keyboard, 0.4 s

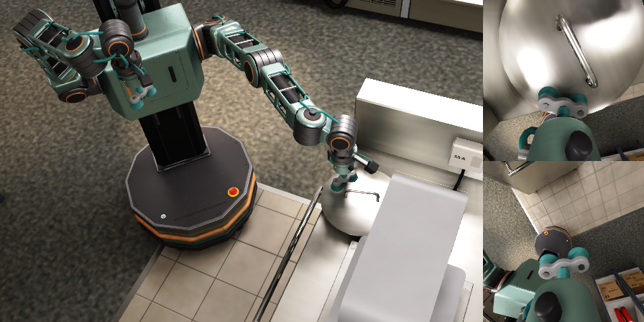R -366 948 924, 5 100 1, -60 3 -80, 40. L 117 1213 812, 5 100 -8, -85 0 -53, 0. Camera 2141, -10 80 60, 99 13 0

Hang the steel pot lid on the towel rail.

L> a2 r12
